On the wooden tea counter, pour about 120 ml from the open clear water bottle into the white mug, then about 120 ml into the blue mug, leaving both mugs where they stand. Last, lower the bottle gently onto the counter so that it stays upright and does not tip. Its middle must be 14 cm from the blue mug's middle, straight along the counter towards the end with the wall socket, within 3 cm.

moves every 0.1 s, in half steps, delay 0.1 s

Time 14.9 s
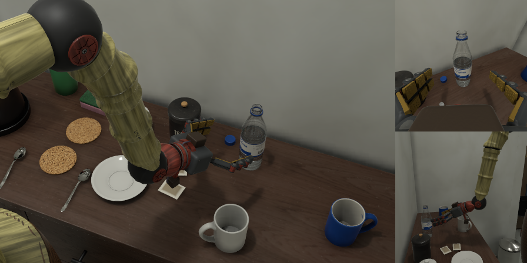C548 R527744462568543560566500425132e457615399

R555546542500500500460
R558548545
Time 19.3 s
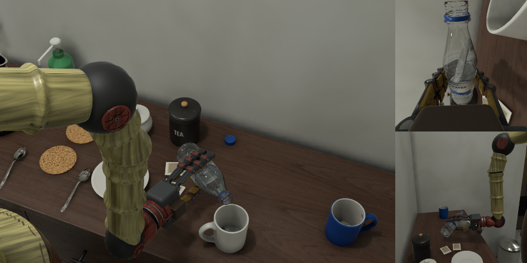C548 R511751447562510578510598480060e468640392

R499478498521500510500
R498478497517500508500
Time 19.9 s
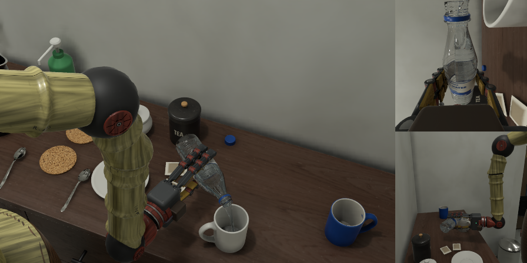C548 R511747447561502579502600497060e468642392

R498494497503500501500
hold
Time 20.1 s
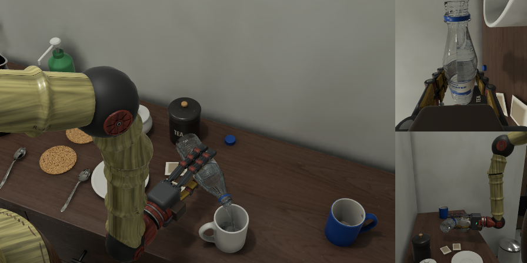C548 R511747447561501579502600497060e468642392

R501494497501500502500
R501492497501500502500
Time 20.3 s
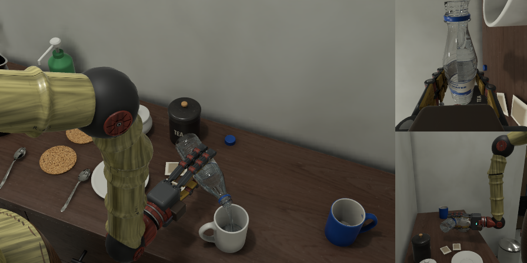C548 R511747447561501579501600498060e468642392

R499492498503500501500
R498492497503500501500
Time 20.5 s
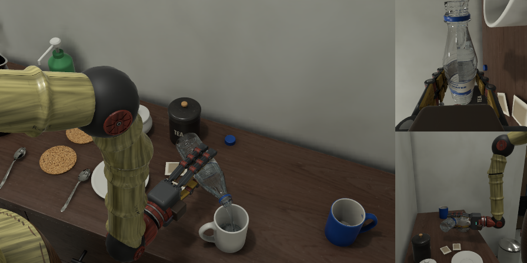C548 R511746447561501579501600498060e468642392

R498494497503500501500
R501494497
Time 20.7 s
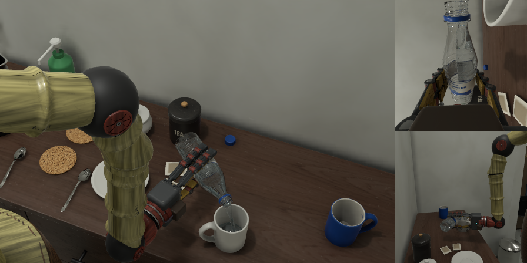C548 R511746447561500579500600499060e468642392

R501494497503500501500
R499492498504500502500
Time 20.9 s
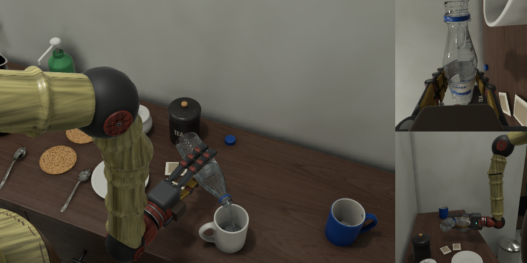C548 R511746447561500579500600500060e468642392

R498492497
hold
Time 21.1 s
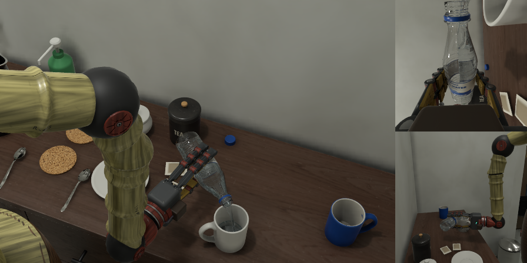C548 R511745447561499579499600501060e468642392

R501492497503500501500
hold
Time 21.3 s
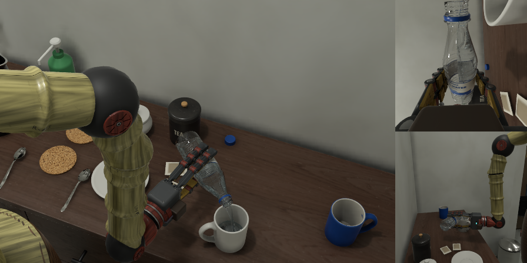C548 R511745447561499579499600502060e468642392

R499494498503500501500
hold
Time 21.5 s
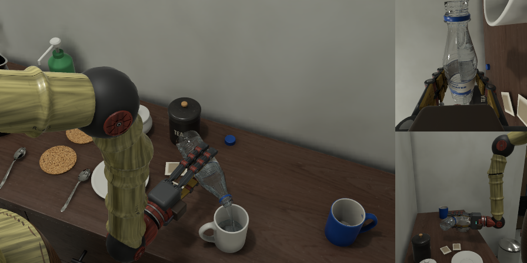C548 R511745447561499579499600503060e468642392

R498502497493500497500
R499510498485500493500
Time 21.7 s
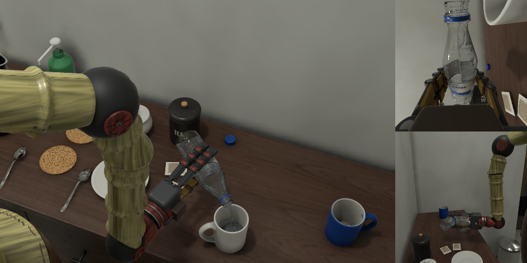C548 R511745447561499579499600503060e468642392

R499512498479500490500
R499510498475500488500
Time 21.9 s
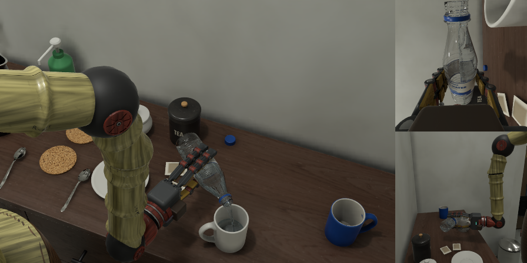C548 R511747447561502579502600496060e468642392

R498506497475498488500
R499504496478498489500
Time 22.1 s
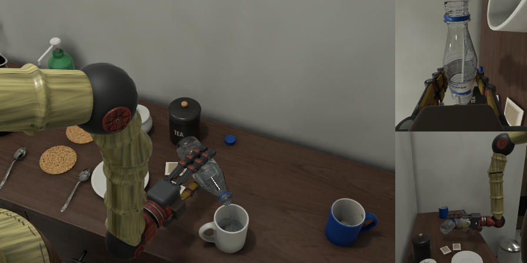C548 R511748447561507579507599486060e468640392

R501504494482500491500
R501502494488500493500
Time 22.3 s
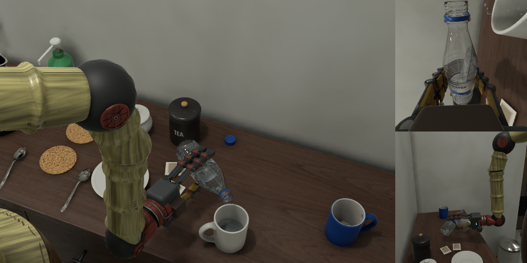C548 R511749447561511578511597478060e467638392

R499498496493500497500
hold
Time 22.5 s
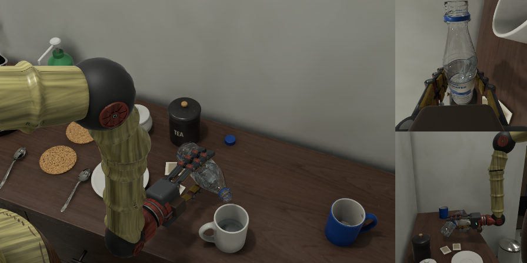C548 R511750446562512578513596474060e467637392

hold
R499496498502500499500
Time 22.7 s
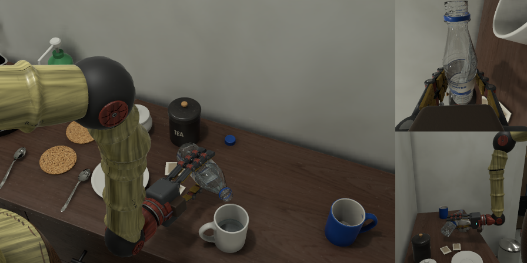C548 R511750446562513578513596474060e467637392

hold
hold
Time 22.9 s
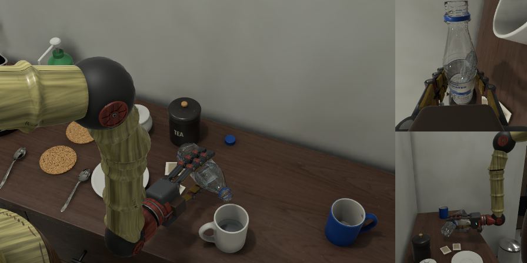C548 R511750447562513578513596474060e467637392

hold
hold
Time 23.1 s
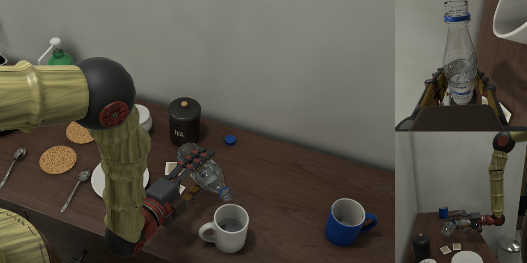C548 R511750447562512578513596474060e467637392

hold
hold
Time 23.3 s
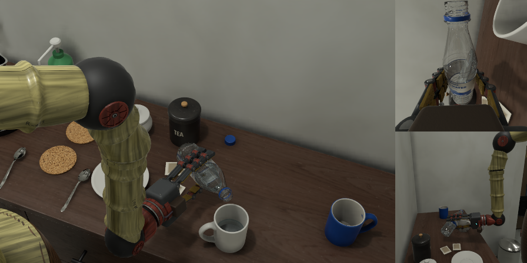C548 R511750447562512578513596474060e467637392

hold
hold
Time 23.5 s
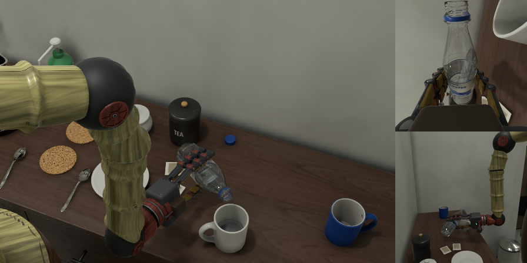C548 R511750447562512578513596474060e467637392

R502486499499498498500
R508474497496496498500
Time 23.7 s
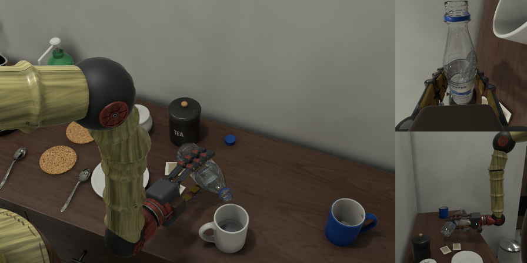C548 R511750447562513578514596474060e467637392

R522462497493488497500
R535454495491482494500
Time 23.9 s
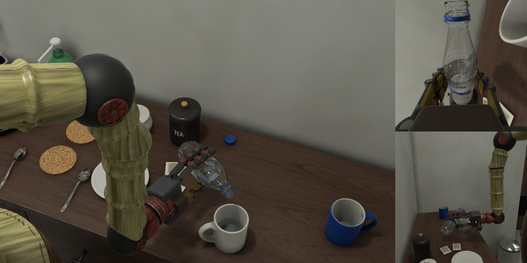C548 R512747447560514579515595472060e467635390

R559452491490474492500
R575458485490470492500
